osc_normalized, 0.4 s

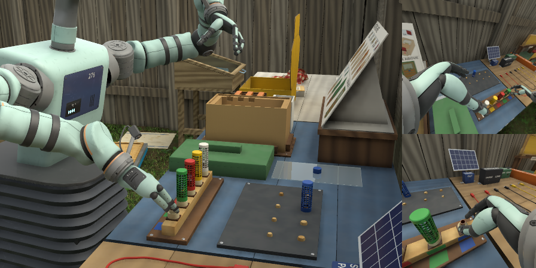R 522 -305 912, 42 51 -75, 77 -64 0, 12, tips 13 21 105, 13 55 105, 5 37 61. L 481 86 1185, -9 -78 -62, -99 2 13, 81, tips 13 10 103, 18 -89 104, 3 -89 105. Base. Camera 926 -1178 1351, -35 89 -29, 93 36 0

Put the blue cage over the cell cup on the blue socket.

[0.021, 0.010, 0.061, 0.001, 0.001, 0.007, 0.49, 0.001, -0.044, 0.001, 0.003, 0.038, -0.003, 0.000, 0.000, 0.000, 0.000, 0.000, 0.000, 0.000, 0.000, 0.000, -1.00, 0.000, 0.000, 0.000, 0.000, 0.000, 0.000, 0.000, 0.000, 0.000, 0.000, 0.000, 0.000]
